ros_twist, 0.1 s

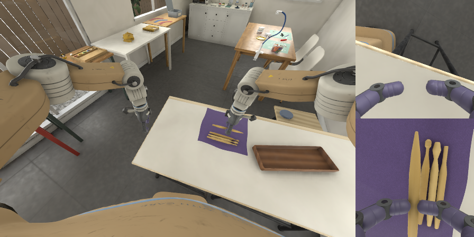R 477 -216 53, 0 0 -100, -97 24 0, 7, tips 0 -13 129, 0 11 130. L 449 204 63, 0 0 -100, 99 16 0, 26, tips 0 22 130, 0 -21 131. Base. Camera 94 11 598, 62 6 -78, 9 -100 0

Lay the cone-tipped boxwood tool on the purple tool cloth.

right_twist: {linear: {x: 0.003, y: 0.011, z: -0.067}, angular: {x: 0.00, y: 0.00, z: 0.00}}
right_gripper: {position: 0.000}
right_thumb: {thumb_x: 0.000, thumb_y: 0.000, thumb_z: 0.000}
right_index: {index_x: 0.000, index_y: 0.000, index_z: 0.000}
left_twist: {linear: {x: 0.000, y: 0.000, z: 0.000}, angular: {x: 0.00, y: 0.00, z: 0.00}}
left_gripper: {position: 0.026}
left_thumb: {thumb_x: 0.000, thumb_y: 0.000, thumb_z: 0.000}
left_index: {index_x: 0.000, index_y: 0.000, index_z: 0.000}
cmd_vel: {linear: {x: 0.000, y: 0.000}, angular: {z: 0.00}}
